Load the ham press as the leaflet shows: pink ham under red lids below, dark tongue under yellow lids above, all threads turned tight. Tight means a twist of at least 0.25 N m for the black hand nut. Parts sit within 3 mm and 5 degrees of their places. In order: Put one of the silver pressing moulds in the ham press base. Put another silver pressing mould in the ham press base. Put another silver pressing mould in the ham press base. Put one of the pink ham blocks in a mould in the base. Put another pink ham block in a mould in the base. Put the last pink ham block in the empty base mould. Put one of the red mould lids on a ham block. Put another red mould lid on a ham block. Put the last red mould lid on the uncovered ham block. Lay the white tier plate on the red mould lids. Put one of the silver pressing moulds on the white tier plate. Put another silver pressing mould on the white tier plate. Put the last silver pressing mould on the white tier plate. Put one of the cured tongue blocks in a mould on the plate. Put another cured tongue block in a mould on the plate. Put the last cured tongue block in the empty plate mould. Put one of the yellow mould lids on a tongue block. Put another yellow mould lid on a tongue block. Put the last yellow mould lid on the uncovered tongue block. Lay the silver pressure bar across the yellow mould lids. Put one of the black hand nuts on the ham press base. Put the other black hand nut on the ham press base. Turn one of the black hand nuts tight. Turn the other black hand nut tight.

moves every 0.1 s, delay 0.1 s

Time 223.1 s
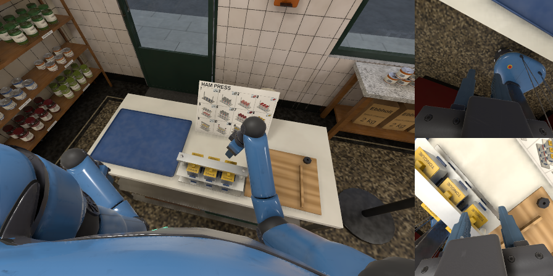C557 R526671343486598517573499568050e546649262 L384694315500600500600500504030e439653260

R531517516497517498500
R530519515496517498500
R529521514496518498500
R527523514496518498500
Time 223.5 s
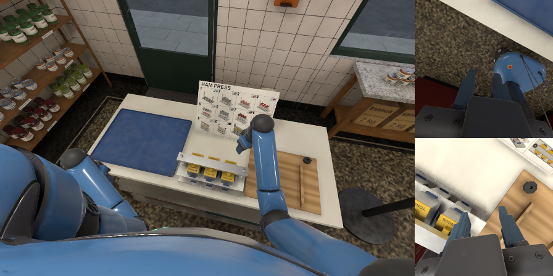C557 R539679350493599515589500546050e549648266 L384693315500600500600500504030e439653260

R527525514496517498500
R527527514496517499500
R526529514496517499500
R526530514496517499500
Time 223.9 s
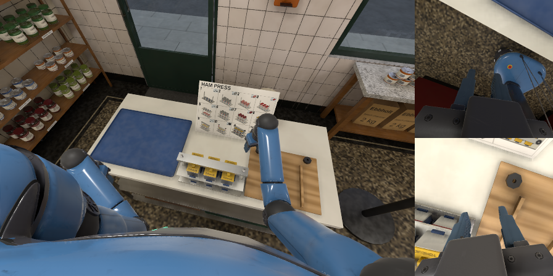C557 R552690356498600509598500520050e552645272 L384694315500600500600500504030e439653260

R526531515497518500500
R525531515497517500500
R522528514497515500500
R516521511498511500500
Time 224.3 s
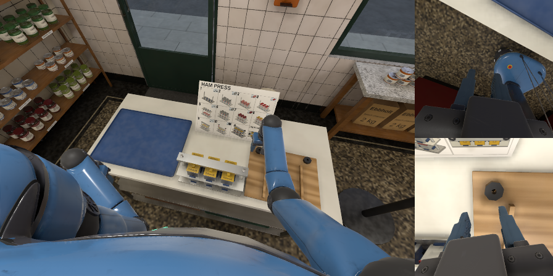C557 R563705363500600503600500493050e556640282 L384694315500600500600500504030e439653260

R510512507499506500500
R504505502500503500500
R500500500
hold
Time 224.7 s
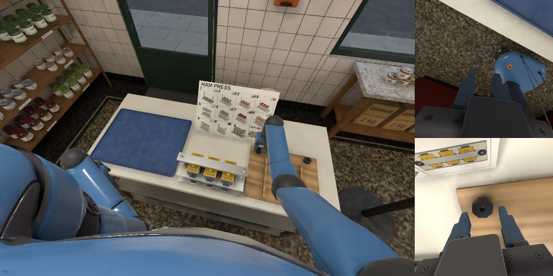C557 R568711366500600500598500481050e558635288 L384694315500600500600500504030e439653260

hold
R500502502500503500500
R500503503500506500500
R500504504500508500500
